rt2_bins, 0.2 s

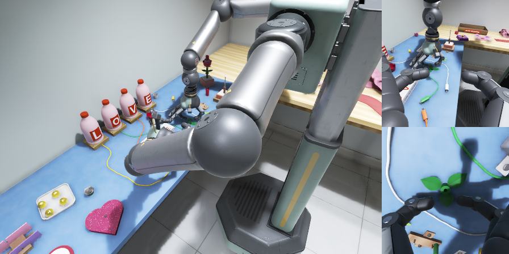R 447 79 796, 4 3 -100, 83 55 5, 32, tips 0 -26 129, 23 102 129, 0 24 131, -23 103 129. L 350 318 993, 13 -98 -14, -99 -14 0, 46, tips 0 33 129, 23 -96 135, 0 -31 131, -23 -103 129. Base. Camera -28 801 1492, 42 -63 -65, -85 -52 -4

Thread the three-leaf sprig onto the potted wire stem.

0 128 128 128 127 129 128 191 128 128 128 128 128 128 128 128 128 128 128 128 128 128 128 128 128 128 161 128 128 128 128 128 128 128 128 128 128 128 128 128 128 128
